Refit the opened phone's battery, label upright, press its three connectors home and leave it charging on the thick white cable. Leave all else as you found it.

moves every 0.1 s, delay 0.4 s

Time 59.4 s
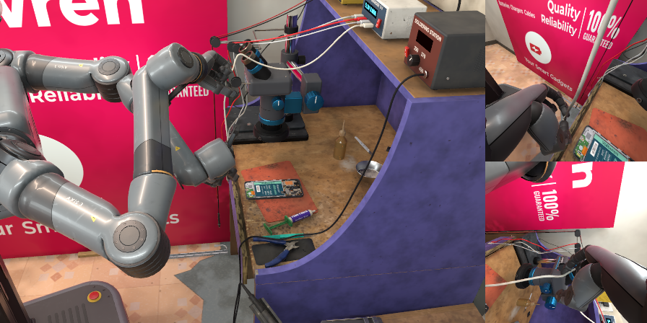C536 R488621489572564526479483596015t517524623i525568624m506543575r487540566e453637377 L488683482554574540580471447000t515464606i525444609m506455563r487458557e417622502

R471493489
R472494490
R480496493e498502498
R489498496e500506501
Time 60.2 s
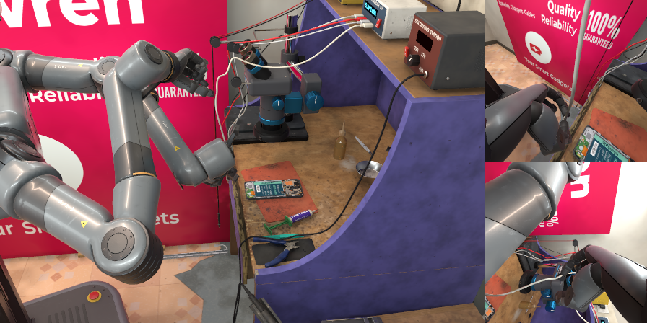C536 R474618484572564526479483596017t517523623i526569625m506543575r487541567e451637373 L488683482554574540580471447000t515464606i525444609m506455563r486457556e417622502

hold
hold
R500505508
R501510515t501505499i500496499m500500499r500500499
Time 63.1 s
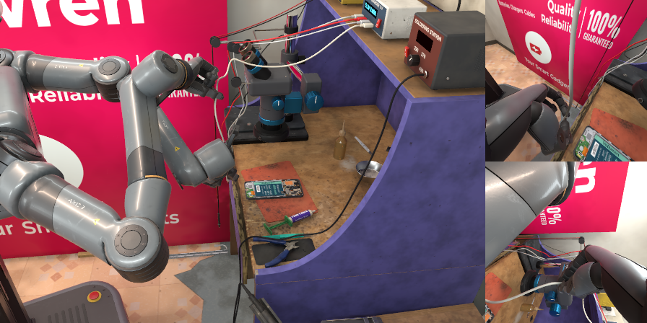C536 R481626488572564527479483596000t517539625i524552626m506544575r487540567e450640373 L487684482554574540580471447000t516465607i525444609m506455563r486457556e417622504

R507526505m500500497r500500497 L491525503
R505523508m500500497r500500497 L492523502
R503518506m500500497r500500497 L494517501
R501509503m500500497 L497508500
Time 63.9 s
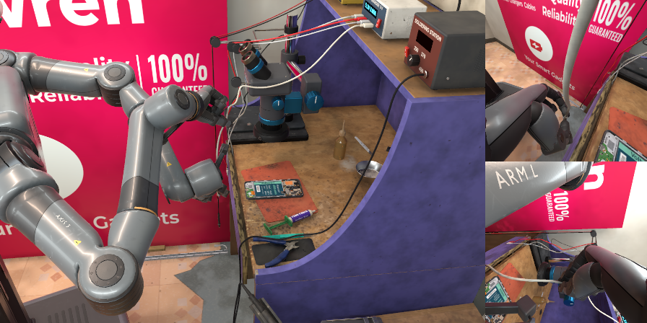C536 R486640483572565527479483596000t516538624i524549624m506544568r487540560e443647366 L480698483554574540580471447000t516464607i525444609m506455563r486457556e417628507

Rm500501499r500502499
R500501500i499488495 L500500500
R499504500t501508497i500495498m500500502r500500502 L499504501t506486494
R499507500t501496499i501510501m500500506r500497506 L497508501
R499509499t501487499i502521502m500498508r500499507 L497510501
R499509499t501486500i502520500m500499508r500498507 L497511501
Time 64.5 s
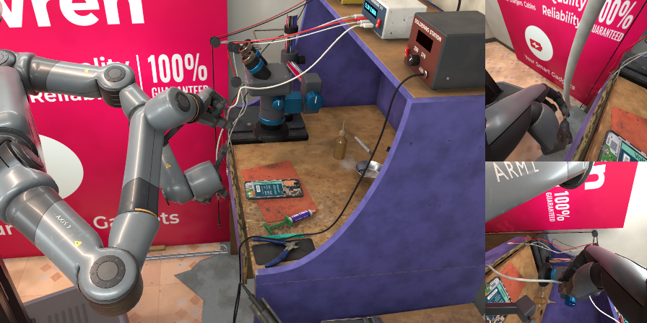C536 R486641483572564527479483596000t516538624i524549624m506545564r486543556e443647366 L480699483554574540580471447000t516464607i525444609m506455563r486457556e417629507

R499508500r500499505 L497510500
R499507500i500503499m500501503 L498508500
Rt500499500 L499505501
R499500500t500498500i500501500m500500501
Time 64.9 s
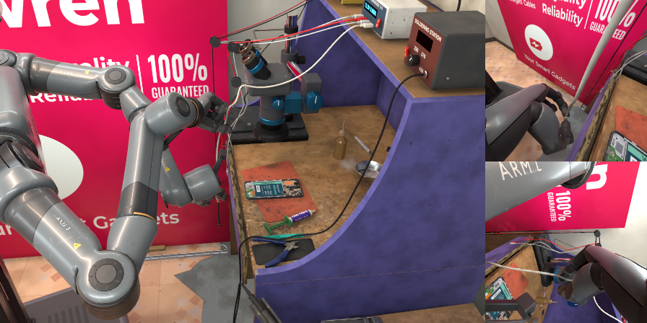C536 R486645482572565527479483596009t517529624i525565626m506543572r487541563e442649365 L479703483554574540580471447000t518465607i525444609m506455563r486457556e417631508

R494494498498498503500
R487488495497495506500t500499500
R481483493497492508500
R479481492496491509500
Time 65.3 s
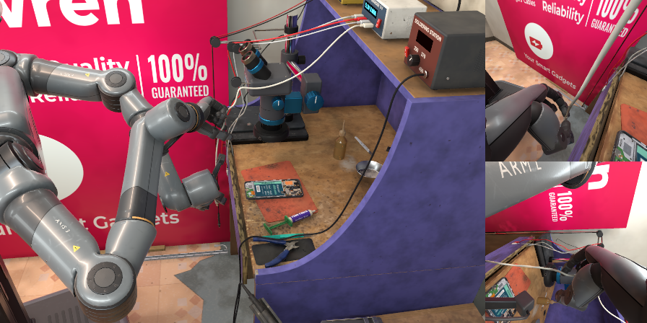C536 R485647482572564527479483596016t517524624i525569625m506544574r487540566e441650365 L479705483554574540580471447000t518465608i525444609m506455563r486457556e417632508

R482484494497493508500
R488490496498496505500
R495496498499498503500
hold
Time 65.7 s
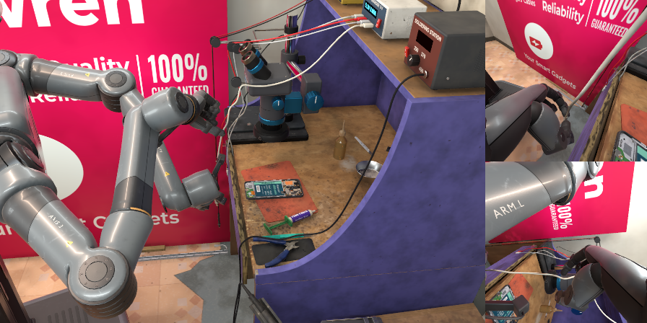C536 R478641480561573530471485595017t517523624i526570625m506544575r487540566e441641362 L479705484554574540580471447000t518465608i525444609m506455563r486457556e417632508

hold
hold
hold
R505497492499499502500
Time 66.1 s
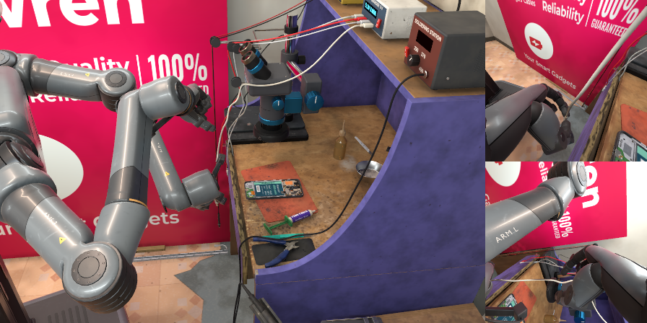C536 R475638479556577531468485594017t517523624i526570625m506544575r487540566e441639362 L479705484554574540580471447000t518465608i525444609m506455563r486457556e417632508

R510493482497498504500
R515491474496497506500
R517490470496496507500 L500500499499499500500
R519490469496496508500 L500499499496496500500
R520491471496497507500 L500499499493492499500
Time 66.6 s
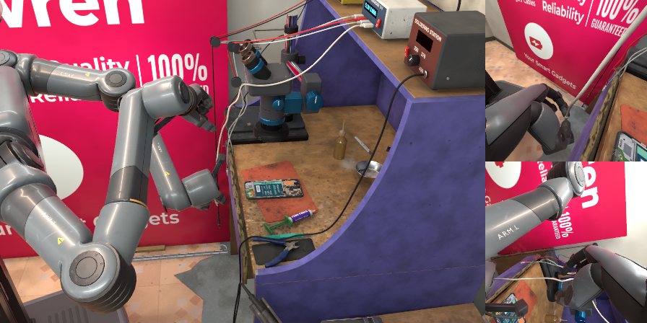C536 R476637476555578531468486594017t517523624i526570625m506544575r487540566e441639361 L479705484554574540580471447000t518465608i525444609m506455563r486457556e417632508

R524496475496498506500 L500498498489488497500
R529502481497499505500 L500498497485484496500
R533509489498501503500 L501497498483482496500
R533514497499503501500 L501498498483483496500
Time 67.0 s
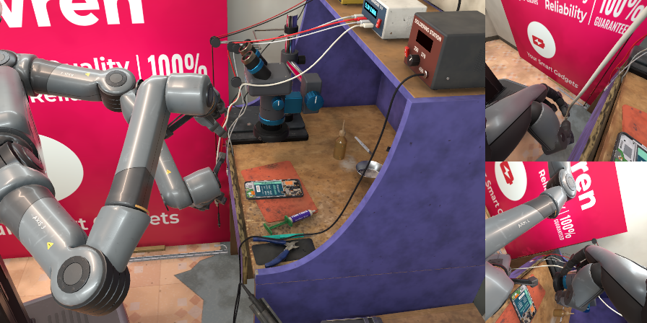C536 R484633462543585529464488592017t517523624i526570625m506544575r487540566e439637359 L479705483552576539583468454000t518465608i525444609m506455563r486457556e417632509

R533517500499504500500 L501498498483482496500
R531518502499504500500 L500498497482482496500
R529521503500504499500 L500497498482482496500
R528524504500505499500 L500497498483483496500
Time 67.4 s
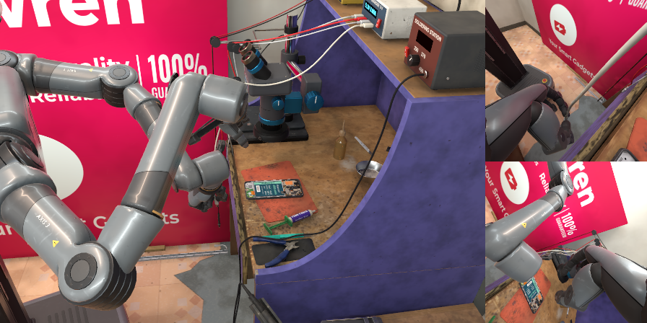C536 R496635456539588526464488593017t517523624i526570625m506544575r487540566e441637361 L479704482548581534588456480000t518465608i525444609m506455563r486457556e417632514

R524527506500506499500 L501497498483483496500
R521529507501506498500 L501498499483482496500
R518530507501506498500 L501498500483482496500
R517531508501506498500 L501497500483482496500t503485493
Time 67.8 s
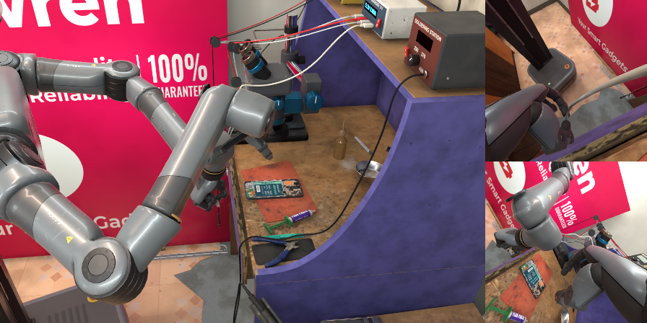C536 R511645457541588523471489595017t517523624i526570625m506544575r487540566e445641366 L479703480545586523584451521000t518465608i525444609m506455563r486457556e414634528

R516532511500506498500 L502496500483482496500
R515532513500506498500 L502496501483483496500
R514530515501505497500 L503495502483483496500
R512530516501504497500 L504495503483482495500
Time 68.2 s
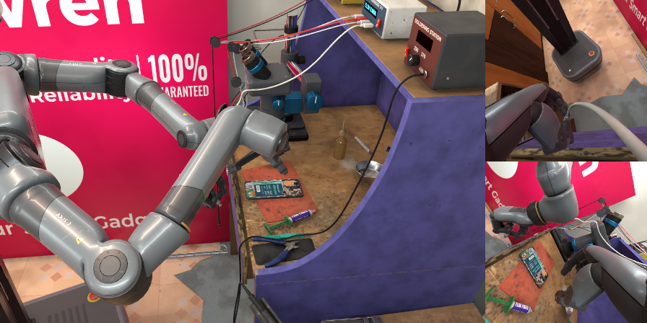C536 R518657460544588521478488597017t517523624i526570625m506544575r487540566e446645369 L479702479545588514573454550000t518465608i525444609m506455563r486457556e411637536

R511531517501504498500 L504494504483482495500
R511530517500504498500 L504494505483483496500
R510530518500504498500 L505494505483483496500
R510528517501504498500 L505495504482482496500
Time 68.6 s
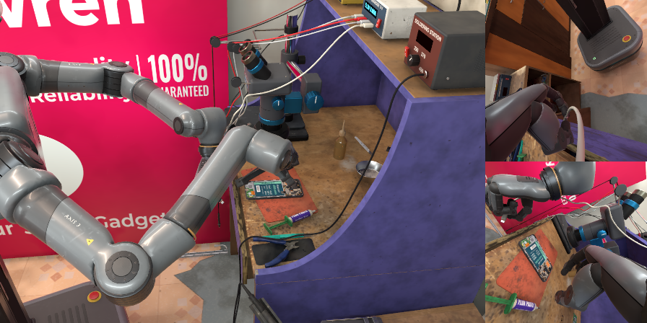C536 R525670466548586518485488598017t517523624i526570625m506544575r487540566e447651373 L481700479547588504554467578000t517465607i525444609m506455563r486457556e405643547

R507521512501503498500 L505495504483482495500e477515515
R504513508 L505496504483482495500
R502506504500501499500 L505497504483482495500
L506499505483482496500
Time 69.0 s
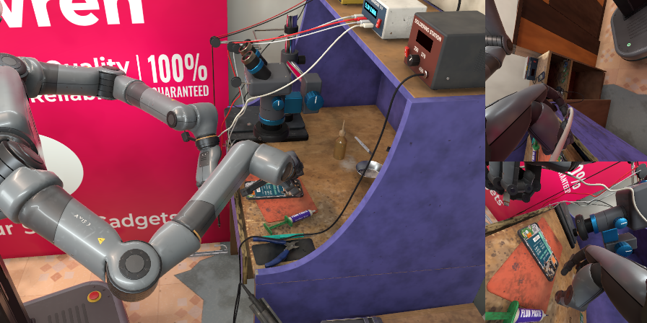C536 R530684473551585515491488599017t517523624i526570625m506544575r487540566e448657380 L483698481553585495529488595000t517465607i525444609m506455563r486457556e396650556

L507500505483483496500
L508501505483483495500
R500500499 L508503504484483495500
L507504503485484496500
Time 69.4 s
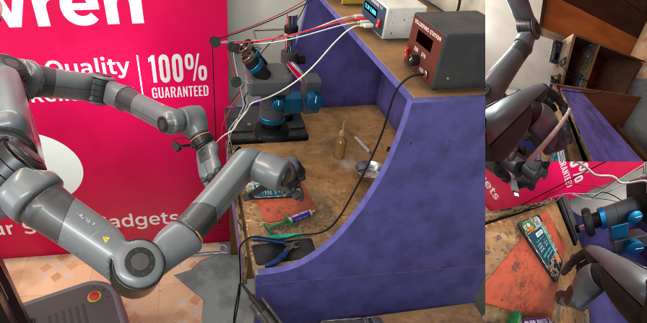C536 R532688476553584514493487599017t517523624i526570625m506544575r487540566e448660384 L486696483561579489499515599000t517465607i525444609m506455563r486457556e384660561

L505503502489488497500t503483491i499516489
L504502502493492498500
L502501501497496499500
hold
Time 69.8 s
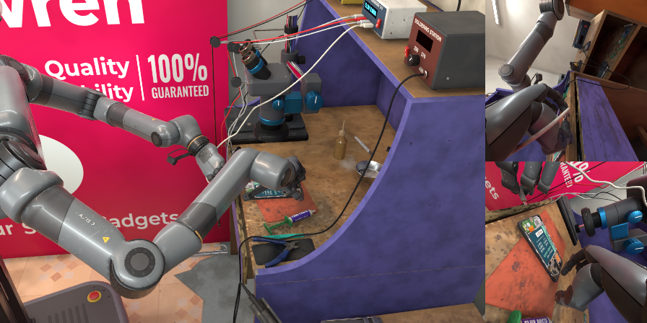C536 R532688476553584515493487599017t517523624i526570625m506544575r487540566e448660384 L490696484568572486477540589000t517465607i525444609m506455563r486457556e375673557

hold
hold
hold
L503502500498498502500
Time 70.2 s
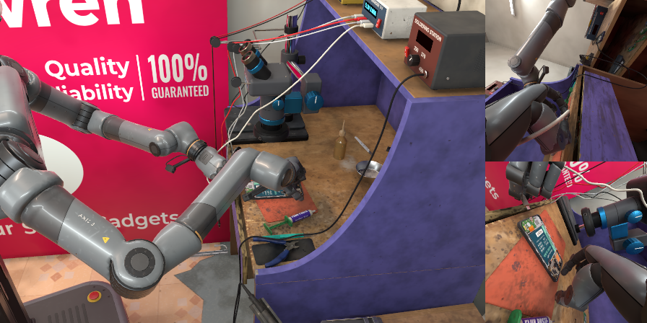C536 R532688476553584515493487599017t517523624i526570625m506544575r487540566e448660384 L491696485570570487471546584000t515464607i525444610m506455563r486457556e372678553

L506504499496497505500
L505504499497498504500
hold
hold
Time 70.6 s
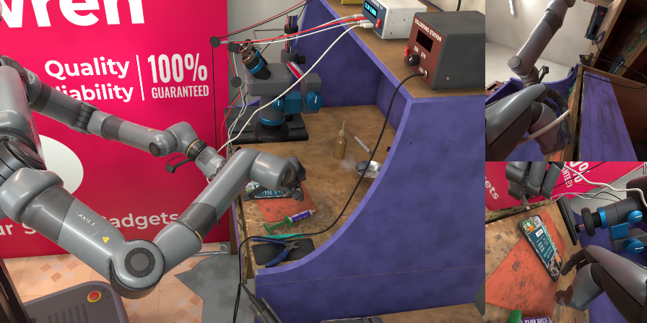C536 R532688476553584515493487599017t517523624i526570625m506544575r487540566e448660384 L491697485570570487469546583000t515464607i525444610m506455563r486457556e372679552

hold
hold
R504501503499501504500
R508501507499502508500
R513502511498503512500
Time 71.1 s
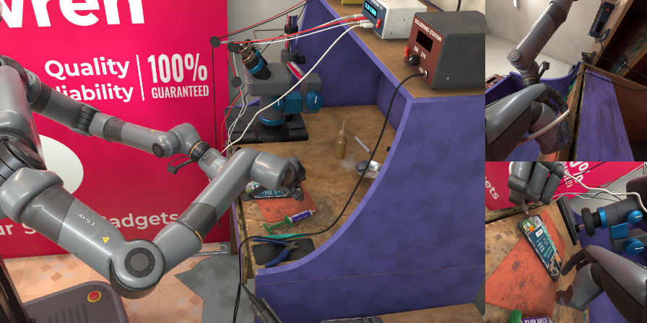C536 R532688476553584515493487599017t517523624i526570625m506544575r487540566e448660384 L492698485567572486466547581000t515464607i525444610m506455563r486457556e373679551

R515503513497504515500
R517502514497505516500
R515503515497505516500
R512504516497504516500
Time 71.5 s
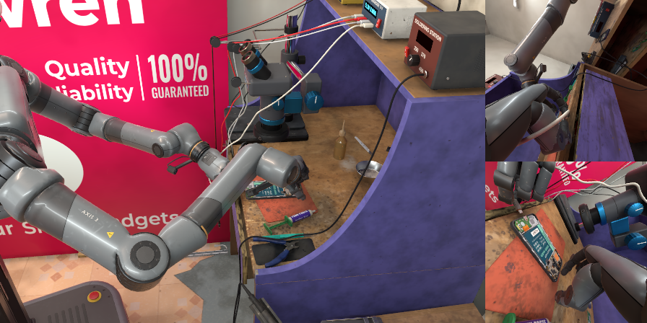C536 R535689478544589512497488599017t517523624i526570625m506544575r487540566e452658390 L492698485567572486466547582000t515464607i525444610m506455563r486457556e373679551

R508506517498504516500
R504508516498504514500
R500509514498503512500
R498510508499502508500
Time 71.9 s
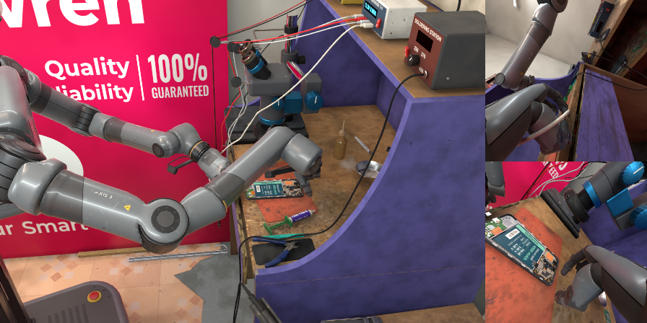C536 R541691485521598505506493600017t517523624i526570625m506544575r487540566e459650409 L492698485567573486466547582000t515464607i525444610m506455563r486457556e373679551

R498509503
R499507499
hold
hold
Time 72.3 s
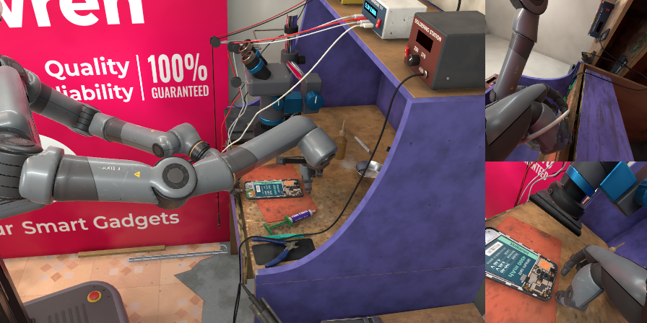C536 R541695491504600503511497599017t517523624i526570625m506544575r487540566e460641428 L492698485567572486466547581000t515464607i525444610m506455563r486457556e373679551

hold
Rt502499500
hold
Rt503499500
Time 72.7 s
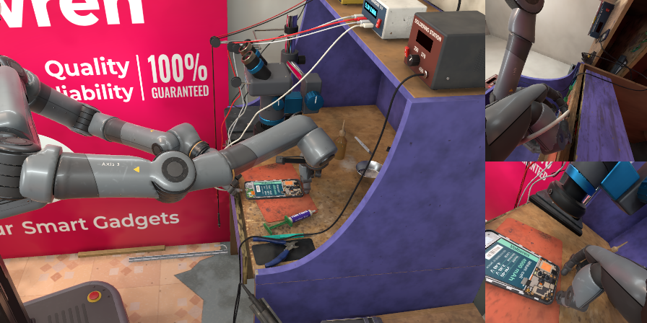C536 R541695491504600503511497599017t515523623i526570625m506544575r487540566e460641428 L492698484568572486466547582000t515464607i525444610m506455563r486457556e373679551

Rt503499501
hold
L502501501
L503501501
L503501501
L503500500
hold
Rt503499500 L502500500
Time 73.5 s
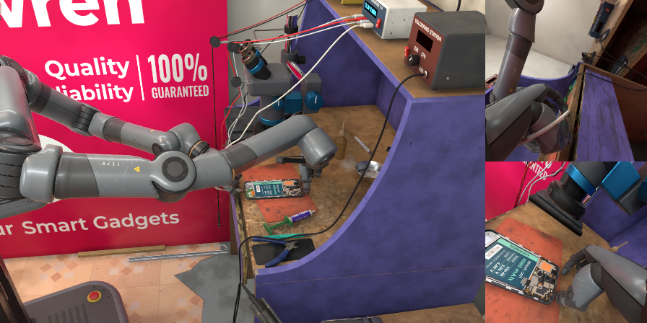C536 R541695491504600503511497599017t516523624i526570625m506544575r487540566e460641428 L493698485568572486466547582000t515464607i525444610m506455563r486457556e374679551

hold
L502500500
Rt504499501 L503500500
R498506499
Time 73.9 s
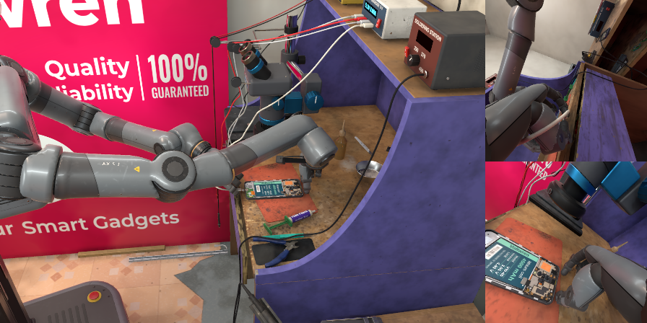C536 R541695491504600503511497599017t516523624i526570625m506544575r487540566e460641428 L493698485567572486466547582000t515464607i525444610m506455563r486457556e374678551

L502500500
R497507498 L503500501
R497507498 L503500501
R497507498 L503500501
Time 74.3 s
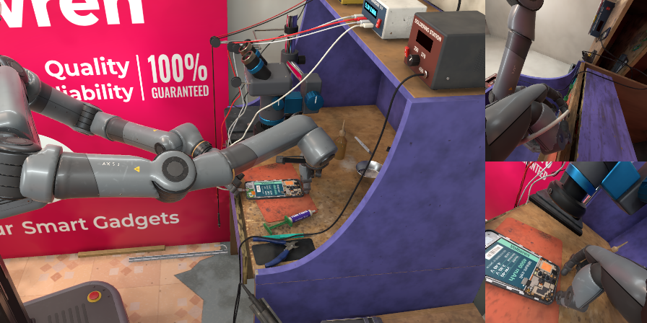C536 R541695491504600503511497599017t516523623i526570625m506544575r487540566e460642427 L494698485567572486466547582000t515464607i525444610m506455563r486457556e375678551

R496507499 L504500501
R496507499t505498500i500499500 L505500501
R495508499 L505500501
R495508499t506498500
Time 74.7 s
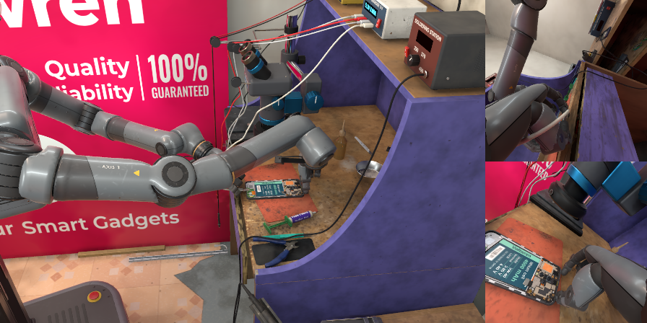C536 R540695491504600503511497599017t516523624i526570625m506544575r487540566e460643425 L495698485567573486466547582000t515464607i525444609m506455563r486457556e375678551

R494508499 L506499502
R493508499t507498501 L507499502
R500501500500500500500 L500500500500500500500
R501501500t508497501i500498500
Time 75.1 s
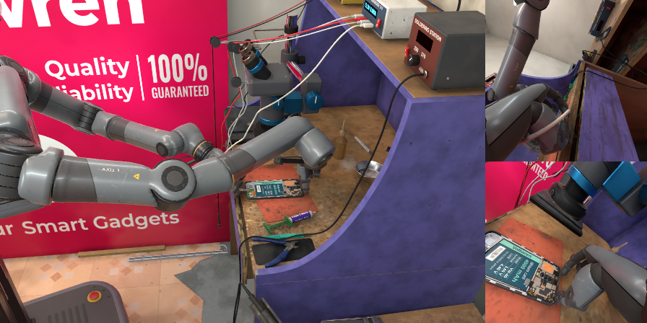C536 R540695491505600503511496599017t515524623i526570625m506544575r487540566e460644423 L495698485567573486466547582000t515464606i525444609m506455563r486457556e376678551

R500501500
Ri500500501
Rt504499500i500501500
hold
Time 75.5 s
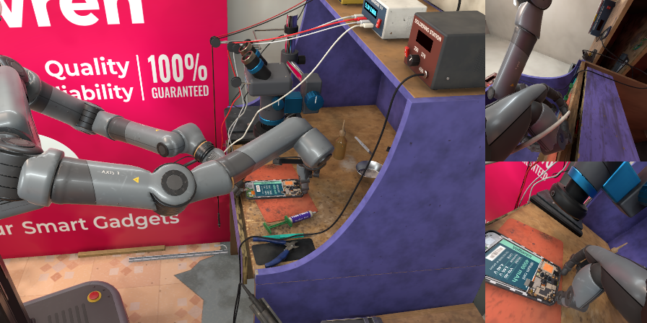C536 R540694491505600503511496599017t516523623i526570625m506544575r487540566e460645423 L495698485567573486466547582000t515464606i525445608m506455563r486457556e376678551

Rt503499501 L501499501
Rt502500501
R498502499 L502499501
R497503499t502500500
R497504499 L503499501
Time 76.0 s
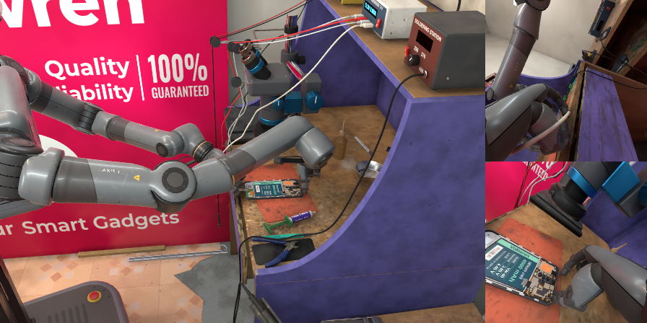C536 R540694491505600503511496599018t519522624i526570625m506544575r487540566e460644423 L495698485567573486466547582000t515464606i525445608m506455563r486457556e376678551

R497504499
R496504499t504500500 L504499501
R496504499
R495504499 L505499501
R494505499 L506499501
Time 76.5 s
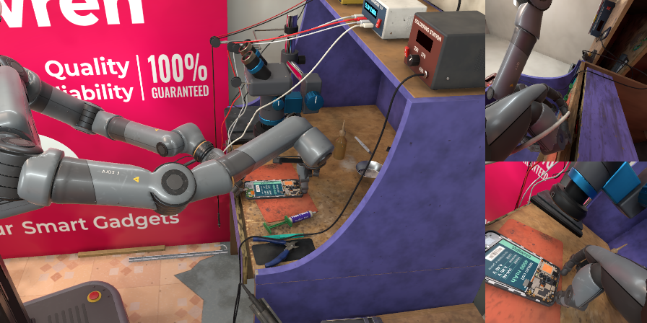C536 R539694491505600503511496599018t516523624i526570625m506544575r487540566e460645422 L495698485567573485466547582000t515464606i525445608m506455563r486457556e376677551

R494505499t506499500
R493505500 L506498502
R492505500t507498500i500498500 L507498502
R491506500t508498500
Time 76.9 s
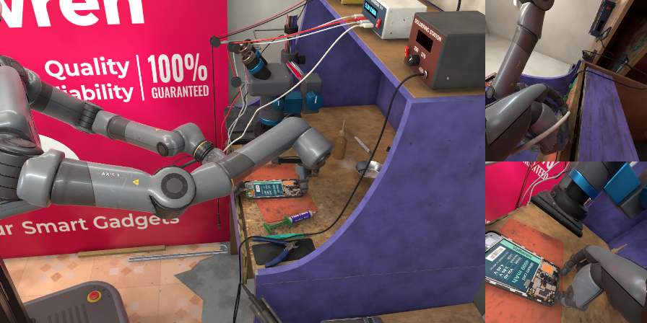C536 R539694491506600503511496599017t515523624i526570625m506544575r487540566e460646421 L495698485567573485466547582000t515464606i525445608m506455563r486457556e376677551

Rt508497501 L507499502
Rt509497501 L506499502
Ri500497500
R493506500
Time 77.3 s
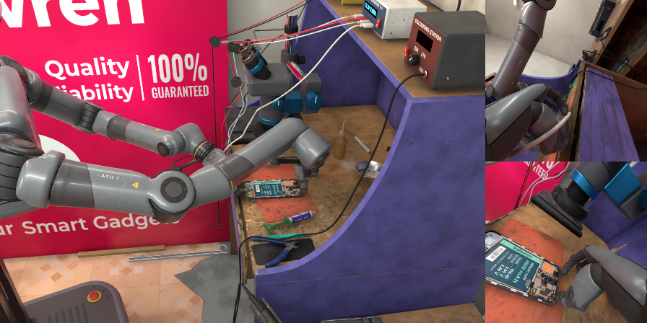C536 R539694490507600504512496599017t515524623i526571625m506544575r487540566e460648419 L495698484567573485467547582000t516464605i525446607m506455563r486457556e377677551

Rt510497501
R495506500i500497499 L504498502
R497505500t511496501i500498499 L502498502
R500503500t511491500i500503499 L500499501
R502500500t511491500i501505499 L499499501t504487495i499513494
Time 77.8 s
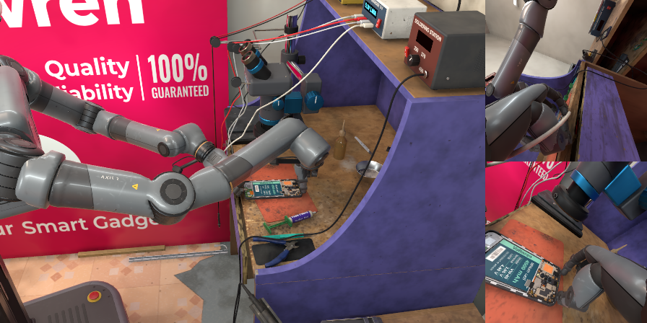C536 R538694490507600504512495599017t515524623i526570625m506544575r487540566e460648418 L496698485567573485466547582000t516464606i525446607m506455563r486457556e377677551

R503492498t510491500i501505500 L500498500t502494498i500506498
R502482496t507494500 L501498500t500500499i500500499
R499472490500501497500t505498500i500501501 L501498499t500501499i500499499
R494466482501502492500t502500500 Lt500501499i500498499
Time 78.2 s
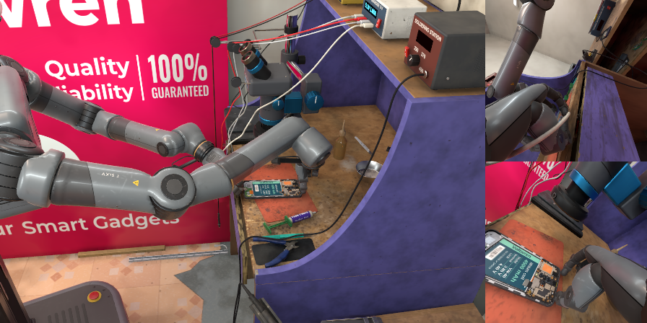C536 R539694491505600503511496599024t519518623i526572624m506544575r487540566e460646422 L495698485567573486466547582000t515464606i525446608m506455563r486457556e376677551

R489468475501502488500t498503500 L499499499t501501500i500498500
R484474472501502485500t493505500 L499498499t501504501i500495500m500500501r500500501
R482478473501502483500t493505500 L498492499t502509501i501490500m500501505r500501505
R481480473501501483500t495503500e483506447 L497485498t502507501i501491501m500500506
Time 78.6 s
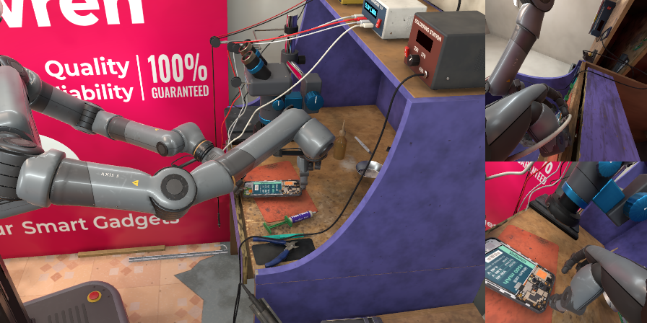C536 R539683487510599503511495599031t525512624i526575625m506544575r487540566e460646412 L495697485567573486466547581001t514467606i525444608m506455563r486457556e376677551

R481479473501501484500 L495480493t502503501m500500506r500501505
R481479473501501484500 L495477488m500500506r500501505
R482481475501501484500 L495478487m500500505r500501505
R484483477501501486500 L495482488m500501504
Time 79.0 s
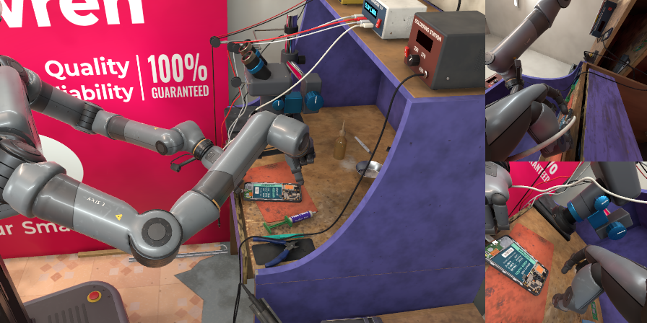C536 R533674477531595504513492599026t518517624i526575625m506544575r487540566e456651394 L495695484567573485466547581010t516473607i525437608m506456566r487458559e376677551

R488487482500501489500 L497490493m500500502
R492491488500501492500 L499496497
R496495494
R498498498500500499500
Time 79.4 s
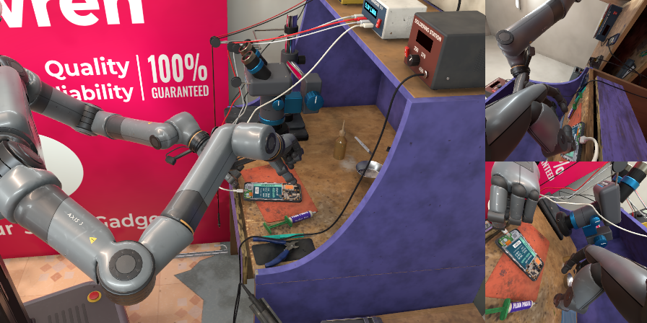C536 R525664464555583505512487598025t517517624i526575625m506544575r487540566e445651371 L492685479567573486466547582013t517474608i526433608m506456574r487460566e377678549

hold
hold
L493497498
L486493495
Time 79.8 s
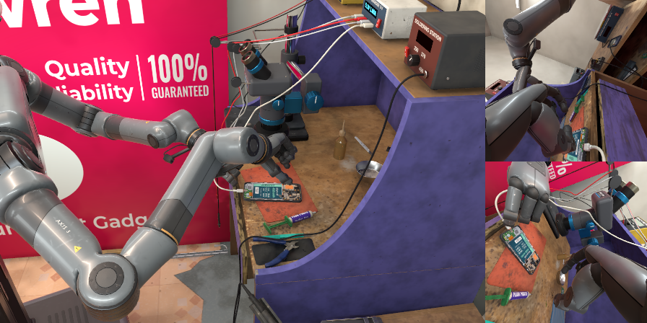C536 R523662461561579505511486598025t517517624i526575625m506544575r487540566e441651366 L492684478567573486466547582013t517474608i526433608m506456575r487460566e377678549

L477488492
L471484490
R500500500 L468483489
L469484489
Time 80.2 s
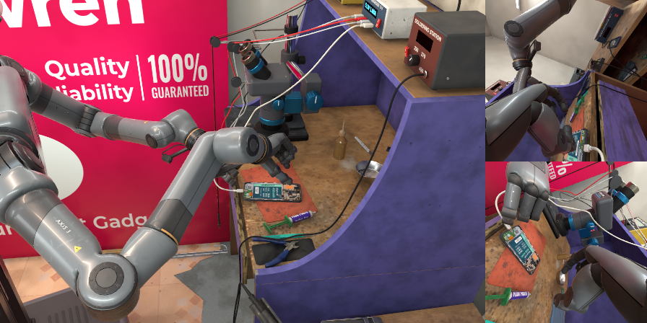C536 R523662461561579505511486598025t517517624i526575625m506544575r487540566e441651366 L489683478567573486466547581013t517474608i526433608m506456575r487460566e375680549

L475488491
L483491493e492506496
L491495496
hold
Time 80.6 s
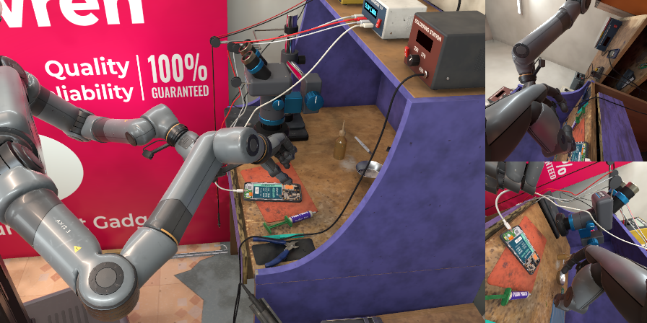C536 R523662461561579505511486598025t517517624i526575625m506544575r487540566e441651366 L477676474567572486466547581013t517474608i526433608m506456575r487460566e370682548

hold
hold
hold
hold
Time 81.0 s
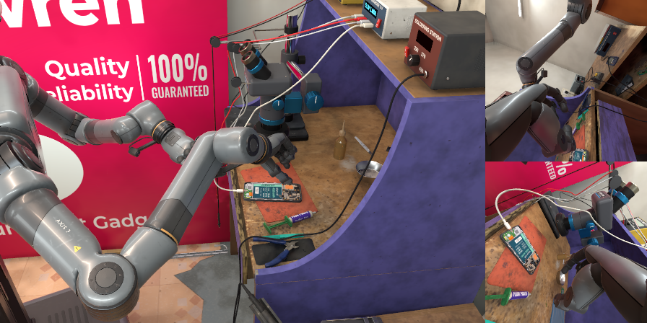C536 R523662461561579505511486598025t517517624i526575625m506544575r487540566e441651366 L471673471567573486466547581013t517474608i526433608m506456575r487460566e366685547

hold
hold
hold
hold
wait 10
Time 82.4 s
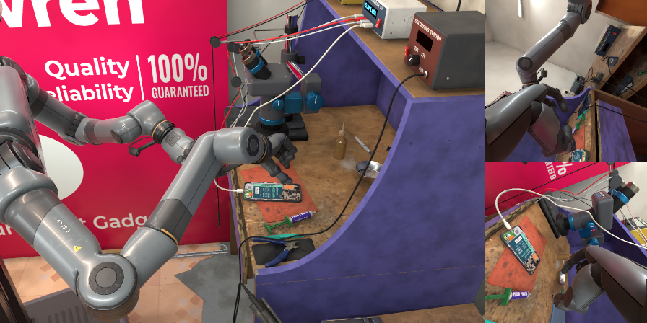C536 R523662461561579505511486598025t517517624i526575625m506544575r487540566e441651366 L471673471567573486466547581013t517474608i526433608m506456575r487460566e367685547

done
